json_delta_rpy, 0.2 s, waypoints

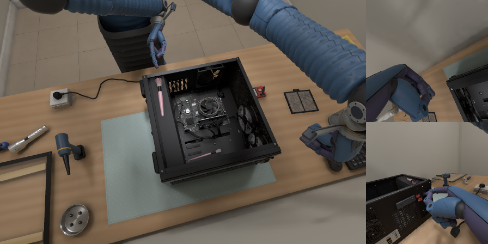R 462 153 169, 74 34 -58, 50 -85 14, 0, tips 35 90 106, 31 120 141, 5 31 67, -8 28 61. L 976 446 330, -45 1 -89, -83 -37 42, 0, tips 22 -47 90, 16 -42 142, 6 -35 81, -9 -31 71. Camera 1037 83 816, -37 9 -93, 24 97 0

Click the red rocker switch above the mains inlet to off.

{"right": {"position": {"x": -15.2, "y": -23.1, "z": 38.6}, "rotation": {"roll": 0.1, "pitch": 0.3, "yaw": 0.3}, "thumb": {"thumb_x": 0.1, "thumb_y": -0.4, "thumb_z": 0.5}, "index": {"index_x": -1.6, "index_y": -1.5, "index_z": 0.9}, "middle": {"middle_x": 0.0, "middle_y": 0.0, "middle_z": -0.2}}, "left": {"position": {"x": -0.3, "y": -0.4, "z": -1.0}, "rotation": {"roll": -0.1, "pitch": -0.3, "yaw": 0.0}, "thumb": {"thumb_x": -0.1, "thumb_y": 0.1, "thumb_z": -0.1}, "index": {"index_x": -0.1, "index_y": -0.4, "index_z": 0.1}, "middle": {"middle_x": 0.0, "middle_y": 0.0, "middle_z": -0.1}, "ring": {"ring_x": 0.0, "ring_y": 0.0, "ring_z": -0.1}}}
